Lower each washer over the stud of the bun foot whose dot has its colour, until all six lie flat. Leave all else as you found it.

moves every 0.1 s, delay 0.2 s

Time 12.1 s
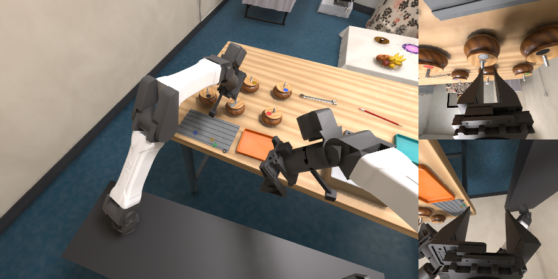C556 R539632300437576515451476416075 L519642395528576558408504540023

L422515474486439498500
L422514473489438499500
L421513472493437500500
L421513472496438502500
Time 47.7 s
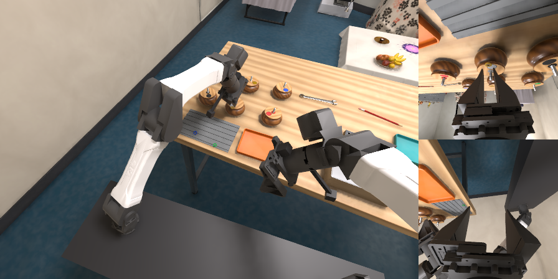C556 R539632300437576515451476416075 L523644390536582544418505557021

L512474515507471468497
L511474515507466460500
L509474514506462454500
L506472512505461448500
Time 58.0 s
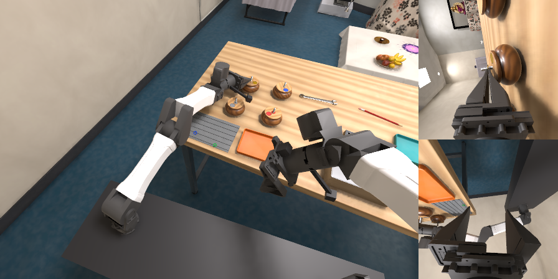C556 R539632300437576515451476416075 L547646432566520573486598485001

L500512499
L500512499498501501500
hold
hold
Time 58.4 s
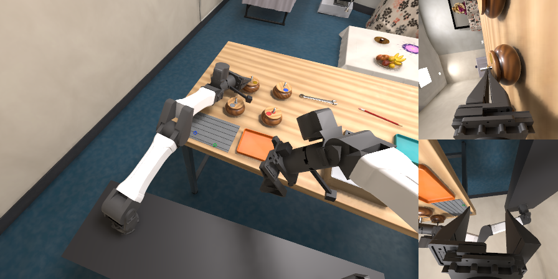C556 R539632300437576515451476416075 L547646433566519573486598486001

L500509498
hold
hold
L499509498498500501512
hold
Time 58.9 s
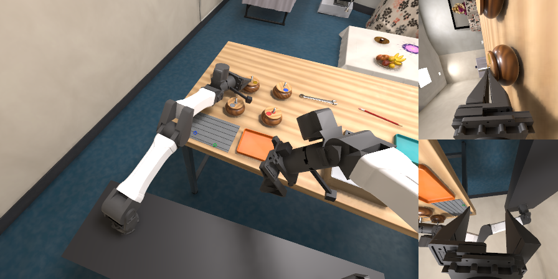C556 R539632300437576515451476416075 L547647433566519573486598486001

hold
hold
L499511498
L499504499497500503500
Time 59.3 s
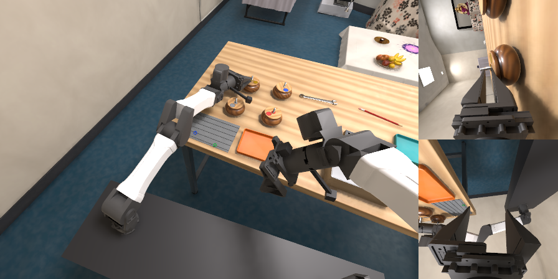C556 R539632300437576515451476416075 L547646433566516573488599488013

L499497500498500502500
L498495500
L498495500
L497495499498499502500
L497496499
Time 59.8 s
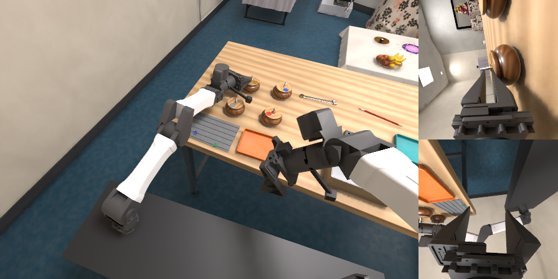C556 R539632300437576515451476416075 L547645433566517573488599488013

L496496499
L497497499499499502500
L497497500
L498496500500499501500
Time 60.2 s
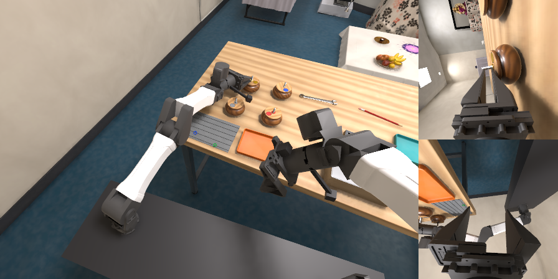C556 R539632300437576515451476416075 L546645432566519573487598486013

hold
hold
L498493501501500500500
L498487500502500499500
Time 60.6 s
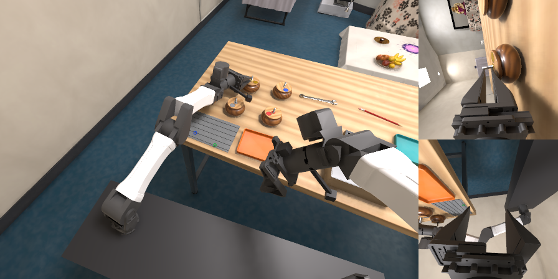C556 R539632300437576515451476416075 L546644432566520573486598485013

L496484499503500500500
L494484496503500503500
L494488489504501510500
L495492480503502518510
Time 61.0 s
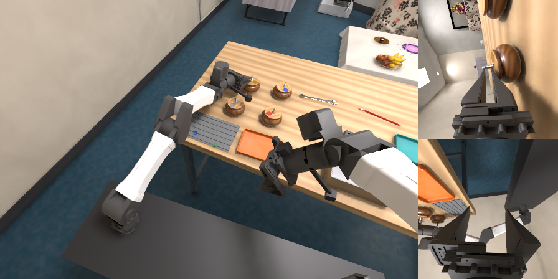C556 R539632300437576515451476416075 L545643432565521573486598484013

L494493466503504528500
L489495451501507537500
L484496435499511545500
L476499424498515550500
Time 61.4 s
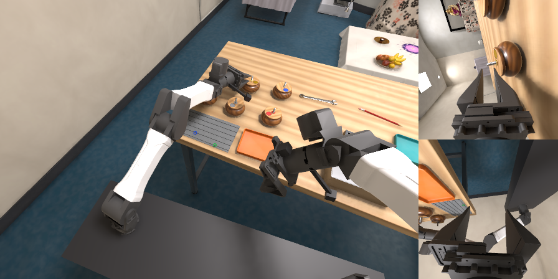C556 R539632300437576515451476416075 L545640427564526572476596487023

L467505419497517552500
L458512417497519553500
L450519416496521552500
L445523415497523551500
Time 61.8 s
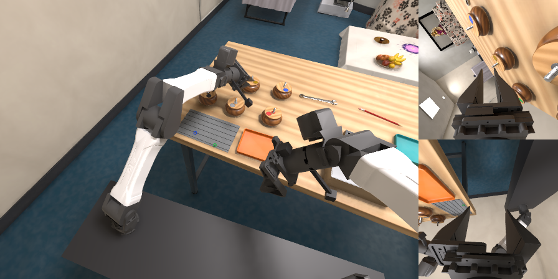C556 R539632300437576515451476416075 L543632408558547566441581494023

L439527417497525548500
L435530420498526546500
L433533425498526542500
L436536429498526538500
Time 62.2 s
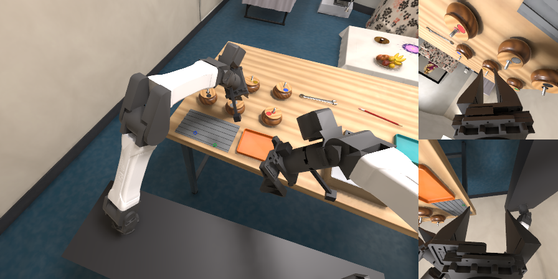C556 R539632300437576515451476416075 L532635385544571555413549507023

L442538436499524533500
L450538444499522527500
L461535457500517521500
L472530471500512514500
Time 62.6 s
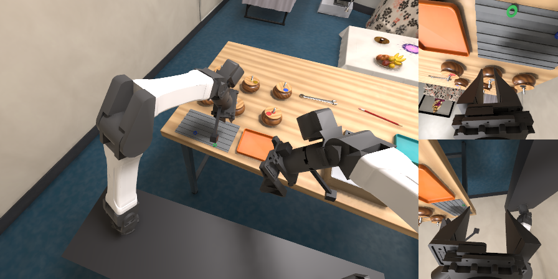C556 R539632300437576515451476416075 L514646360525587542406513530023

L484522485501507509500
L493514495501504504500
L499507501
hold
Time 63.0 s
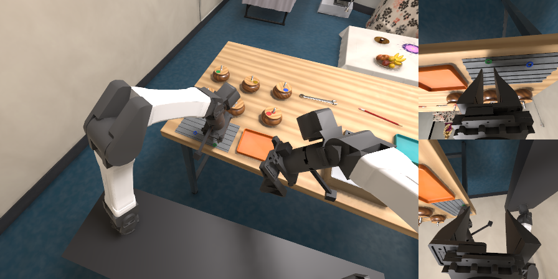C556 R539632300437576515451476416075 L505656349516592536409500541023

L501502503502501500500
hold
hold
L501503502500499500500
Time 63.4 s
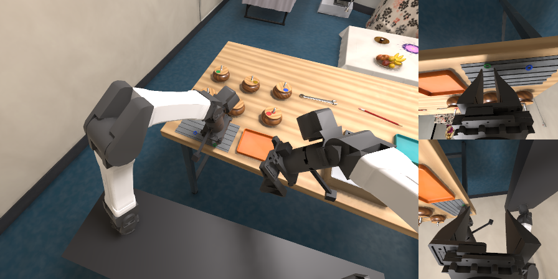C556 R539632300437576515451476416075 L504657349516592537409499542023

L502505502499498499500
L503507502499497499500
L504507502499497499500
L505506502
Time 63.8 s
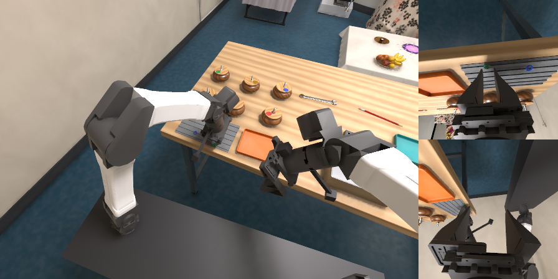C556 R539632300437576515451476416075 L504658349515592536409498542023

L504505502
L504504502500499499500
hold
hold
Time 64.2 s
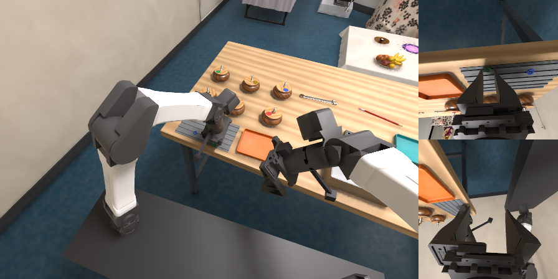C556 R539632300437576515451476416075 L504660349514592535409499540023

L503502502500498499500
hold
L504501502500498498497
hold
L503501502501498499497
hold
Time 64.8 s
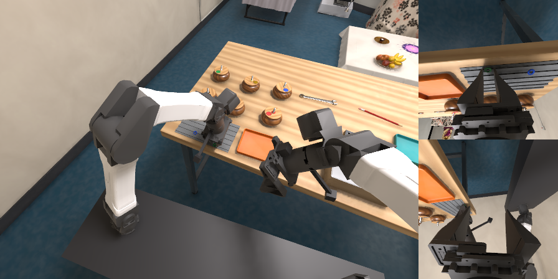C556 R539632300437576515451476416075 L505660349514593535408499540020

L502501502501499499497
hold
hold
hold
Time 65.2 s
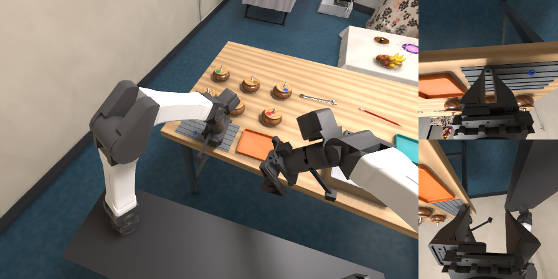C556 R539632300437576515451476416075 L505660349515593535408500539016

L501497502
L500493501500500500500
L499488501500501500500
L499484504499503500500
L496482513499504500500
L494482527499505500500
L493480546501505499500
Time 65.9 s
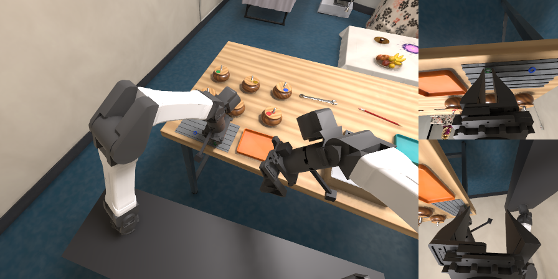C556 R539632300437576515451476416075 L505658350515592536408500539016

L491481561503504498500
L489481572505504497500
L487482577506503497500
L484485578506503497500
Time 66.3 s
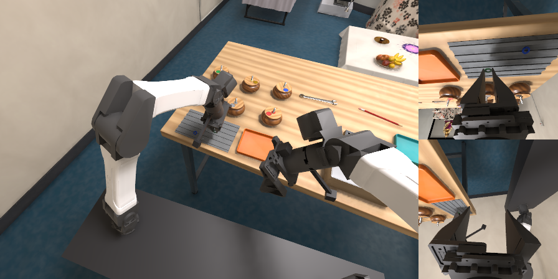C556 R539632300437576515451476416075 L504651363518591538408501540016

L482488575507502498500
L481492568506502499500
L482496558505501499500
L486502541
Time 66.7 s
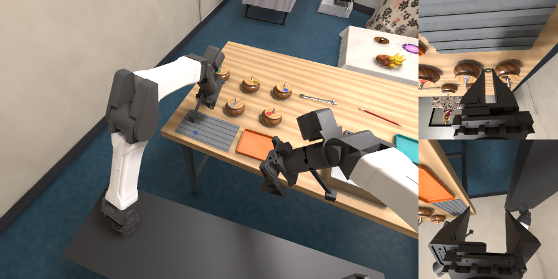C556 R539632300437576515451476416075 L499645391522585548408502539016

L490508524
L494511508
L497511500
hold
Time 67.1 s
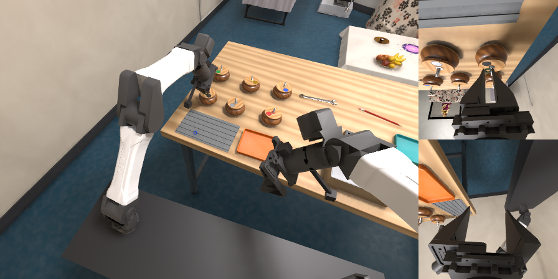C556 R539632300437576515451476416075 L495644406523582552408501539016

L500506497498501501500
hold
L500504498
hold
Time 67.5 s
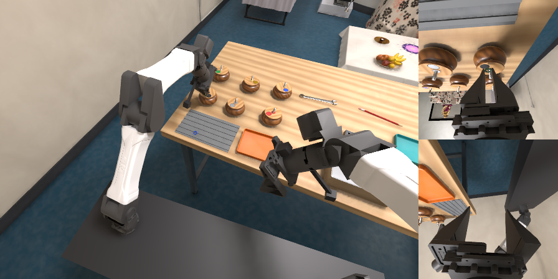C556 R539632300437576515451476416075 L494646406523583551408501539016

L500504499499500500500
L501506499498498499500
L502508499
L502509500
L502508501
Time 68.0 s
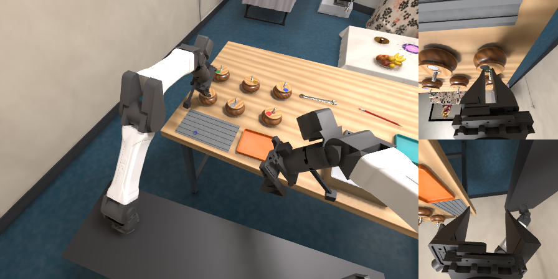C556 R539632300437576515451476416075 L494646406523583551408501539016

hold
L502504501
L502502502500499499500
hold
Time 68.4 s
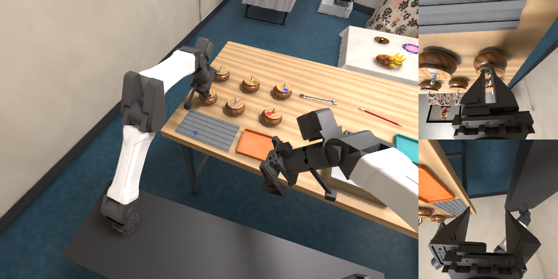C556 R539632300437576515451476416075 L494648405522584550408502538016

hold
L500500500500500500500
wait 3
L500500499500500500506
hold
hold
L500497498
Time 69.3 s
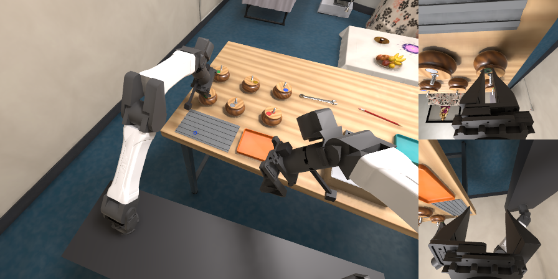C556 R539632300437576515451476416075 L495649405522584550407502538022

L499492496
L500485497501498498500
L501478499504495496500
L503474506507489489500
L506472513511481482497
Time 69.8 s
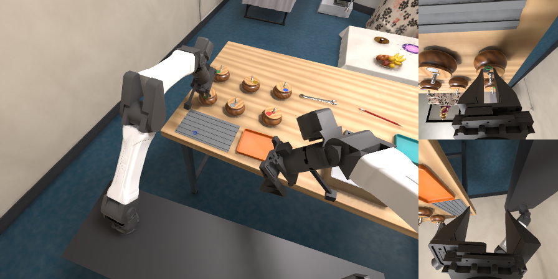C556 R539632300437576515451476416075 L495647405522583550407502538022

L508472518514473473500
L509472519515467466497
L506473517516463459500
L505473514516461454500
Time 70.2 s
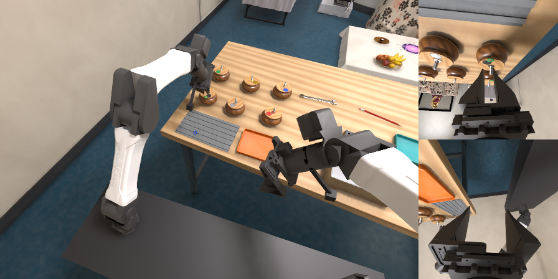C556 R539632300437576515451476416075 L494641404525576560403515521016

L503472512517461449500
L503470511518462445500
L502467511519464441500
L501464510520467439500
